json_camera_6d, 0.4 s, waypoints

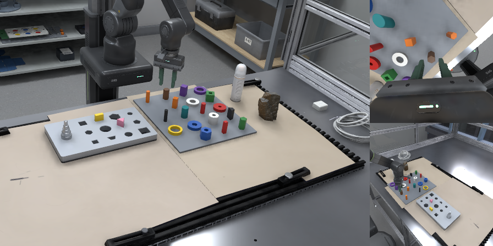R -70 -158 1751, -10 83 54, -96 -23 17, 38. Base. Camera 1732, 10 -84 -54
{"arm": {"position": [-0.070, -0.158, 1.751], "rotation": [-0.262, 0.503, -0.823, -0.960, -0.225, 0.168], "gripper": 0.038}, "base": [0.000, 0.000, 0.000]}

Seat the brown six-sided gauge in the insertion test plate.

{"arm": {"position": [-0.073, -0.135, 1.766], "rotation": [-0.270, 0.496, -0.826, -0.957, -0.235, 0.172], "gripper": 0.038}, "base": [0.000, 0.000, 0.000]}
